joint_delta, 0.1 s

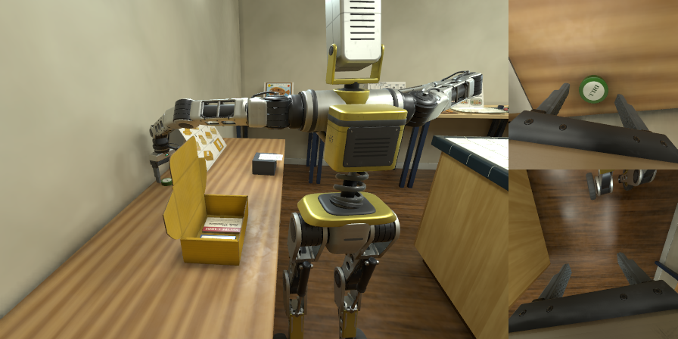R joints 116 65 -123 133 -88 76 -116, 319 -241 148, 0 0 -100, 0 100 0, 85. L joints 87 76 -120 46 -66 66 -155, 343 676 37, 0 0 -100, -86 50 0, 84. Torso joints 467. Base. Camera -716 338 517, 91 -6 -40, -7 -100 -1

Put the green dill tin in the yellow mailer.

L453479504470539475481500 B500500500
